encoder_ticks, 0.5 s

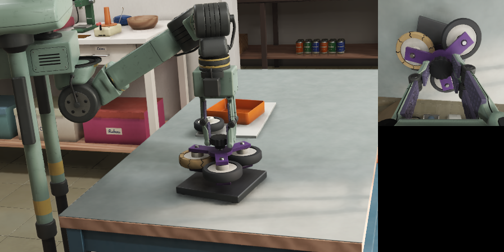R joints 8 119 85 81 62 99 -164, 553 -430 114, 0 0 -100, 95 -31 0, 37. Torso joints 554. Base. Camera 426 -1685 543, 5 95 -30, 99 -7 -7
2134,3401,3016,2968,2756,3171,188,37,554,0,0,2048

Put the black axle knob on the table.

2134,3400,3015,2968,2757,3172,195,49,554,0,0,2048
